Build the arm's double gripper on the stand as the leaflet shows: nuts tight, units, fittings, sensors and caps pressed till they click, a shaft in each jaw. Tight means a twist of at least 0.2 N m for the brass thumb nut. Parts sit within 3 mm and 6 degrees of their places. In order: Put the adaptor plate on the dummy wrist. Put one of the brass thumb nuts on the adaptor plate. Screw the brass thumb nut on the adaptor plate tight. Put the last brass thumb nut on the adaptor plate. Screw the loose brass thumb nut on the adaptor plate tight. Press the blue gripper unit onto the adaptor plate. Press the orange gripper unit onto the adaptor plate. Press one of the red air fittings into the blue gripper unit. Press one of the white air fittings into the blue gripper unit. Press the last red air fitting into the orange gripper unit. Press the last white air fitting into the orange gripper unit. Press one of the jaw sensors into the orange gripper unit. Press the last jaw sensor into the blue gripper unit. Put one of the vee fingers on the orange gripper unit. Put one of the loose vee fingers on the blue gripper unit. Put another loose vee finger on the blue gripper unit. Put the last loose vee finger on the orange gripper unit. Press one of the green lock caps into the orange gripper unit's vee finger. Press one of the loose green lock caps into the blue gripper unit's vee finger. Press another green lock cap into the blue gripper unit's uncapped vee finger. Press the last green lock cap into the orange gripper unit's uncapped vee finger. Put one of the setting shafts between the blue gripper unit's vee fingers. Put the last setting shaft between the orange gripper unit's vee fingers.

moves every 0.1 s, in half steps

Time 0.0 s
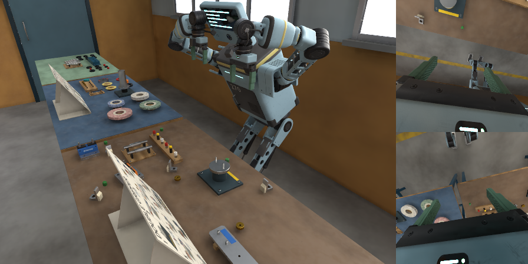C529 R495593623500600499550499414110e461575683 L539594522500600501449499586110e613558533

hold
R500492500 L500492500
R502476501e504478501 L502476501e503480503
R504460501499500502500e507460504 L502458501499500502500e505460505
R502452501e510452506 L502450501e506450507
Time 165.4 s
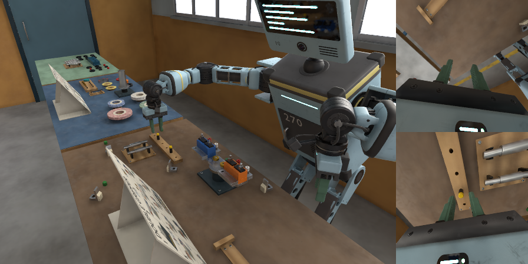C529 R440662555499600500415499448033e504603599 L574625389499600500532500595044e647588370

R505526503
R503538503
R501540502
R500530500
R502518499
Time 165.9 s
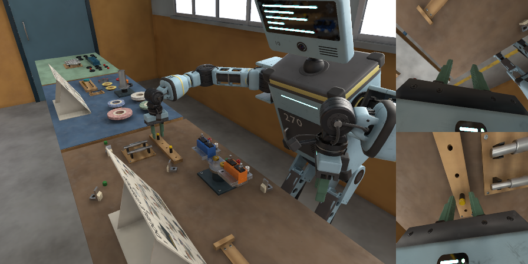C529 R441671556499600500415499448033e504605599 L574625389499600500532500595044e647588370

R500508500
R500504500
hold
hold
hold
R500500500500502500467
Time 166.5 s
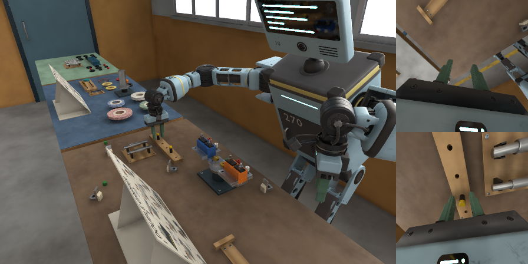C529 R441672556499600500415499448033e504606599 L574625389499600500532500595044e647588370

hold
hold
hold
hold
hold
R500488500
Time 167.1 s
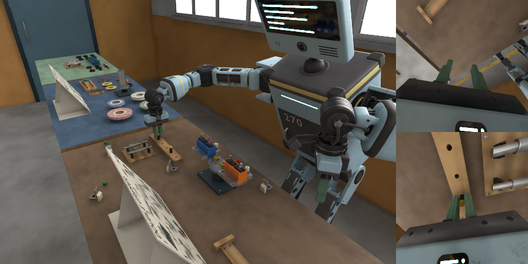C529 R441672556499600500414499449013e504606599 L574625389499600500532500595044e647588370

R500468500
R508452490500506500500
R520444474500518500500
R535446453502528499500
R547452436502532499500
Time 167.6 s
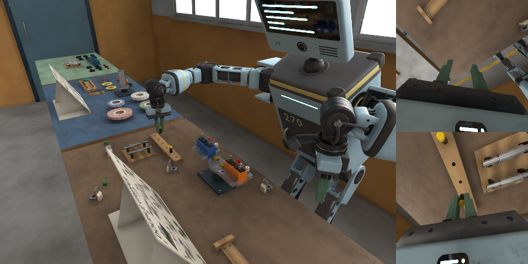C529 R447659548499600501407499462013e504602600 L574624389499600500532500595044e647588370

R554458423500534500500e492480486
R557462420500536500500
R559468420499536498500
R559472418499536498500
R559474418500536500500
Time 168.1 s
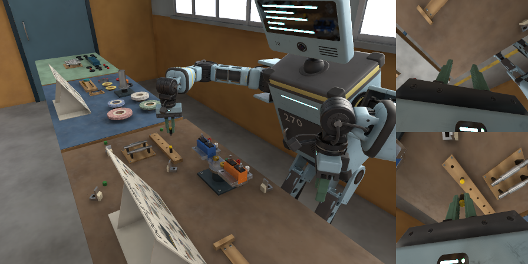C529 R462649526499600501400499495013e501598594 L574625389499600500532500595044e646588370

R561476417500536500500
R561476417500536500500
R559478418500536500500e484480448
R559482418500538500500
R560484415499538498500
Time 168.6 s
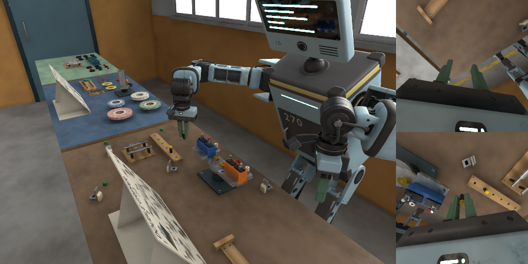C529 R479643504499600501405499530013e496594579 L574624389499600500532500595044e647587371

R562486415499536498500
R561484417500536500500
R561486417498536501500
R560490415498536501500e498484424
R562494415500536500500e503480418
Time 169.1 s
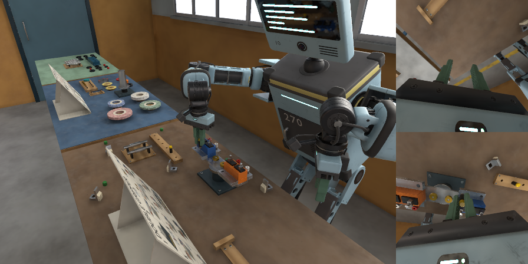C529 R496640480500600501420499560013e494591559 L574625389499600500532500595044e647588371

R562496415500536500500
R560500415500536500500
R559508418500536500500
R552518430500532500500
R540528448498526501500
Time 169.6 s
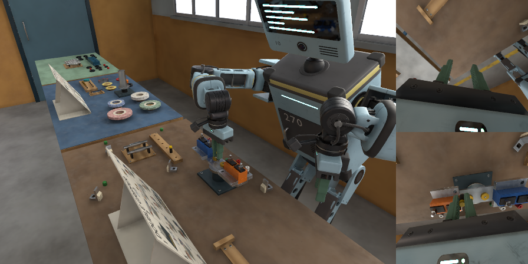C529 R512642459500600502443498582013e498590535 L574625389499600500532500595044e646588370

R524532467498518501500
R509532487
R501524498
R498512501
hold
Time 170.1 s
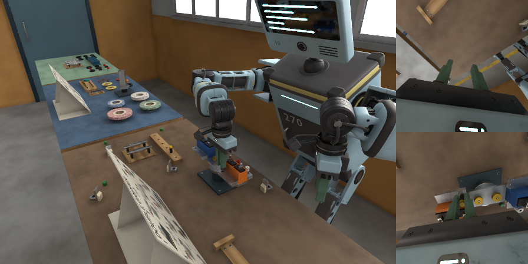C529 R514648456500600501448499585013e499593531 L574625389499600500532500595044e646588370

hold
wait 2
R502502501
R502508501
R502510501
R501512502
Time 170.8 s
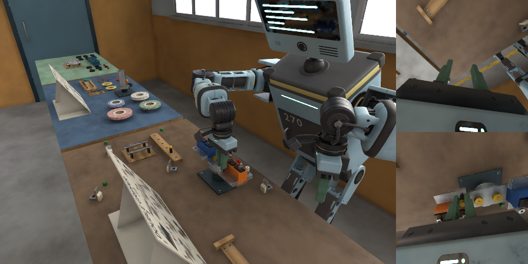C529 R514650457500600501448499585013e499594531 L574625389499600500532500595044e647588370

R500514500
R500516500
R500518500
R500512500
hold
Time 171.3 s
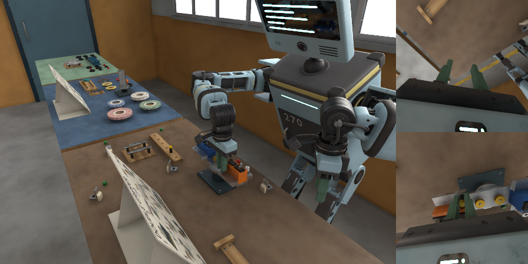C529 R514652457500600500448499585013e499595531 L574624389499600500532500595044e647588370

hold
hold
R500504500
R500498500
R500496500
hold
